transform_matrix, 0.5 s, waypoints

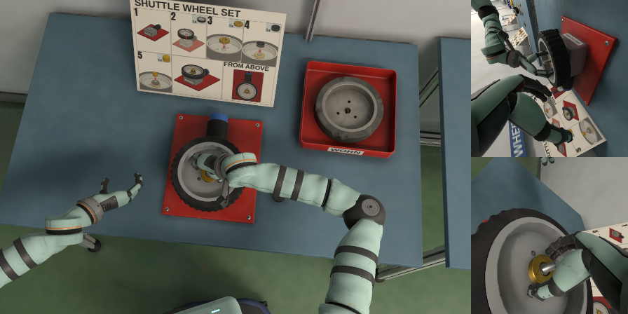R 521 -13 108, 1 0 -100, 64 77 1, 57, tips 13 4 105, 20 74 106, 5 74 105. L 493 200 182, 82 0 -57, 0 100 -1, 64, tips 13 -1 104, 17 -78 105, 4 -77 105. Base. Camera 142 -63 1324, 33 -2 -95, -7 -100 0
right matrix: -0.768 0.640 0.010 0.521 0.640 0.768 0.001 -0.013 -0.007 0.007 -1.000 0.108; gripper: 0.057; thumb: 0.013 0.004 0.105; index: 0.020 0.074 0.106; middle: 0.005 0.074 0.105
left matrix: -0.571 -0.004 0.821 0.493 -0.007 1.000 0.000 0.200 -0.821 -0.006 -0.571 0.182; gripper: 0.064; thumb: 0.013 -0.001 0.104; index: 0.017 -0.078 0.105; middle: 0.004 -0.077 0.105
base: 0.000 0.000 0.000

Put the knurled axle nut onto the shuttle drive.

right matrix: -0.779 0.627 0.009 0.520 0.627 0.779 0.000 -0.019 -0.007 0.006 -1.000 0.154; gripper: 0.060; thumb: 0.012 0.003 0.105; index: 0.020 0.076 0.106; middle: 0.005 0.075 0.105
left matrix: -0.571 -0.004 0.821 0.493 -0.006 1.000 0.000 0.200 -0.821 -0.005 -0.571 0.182
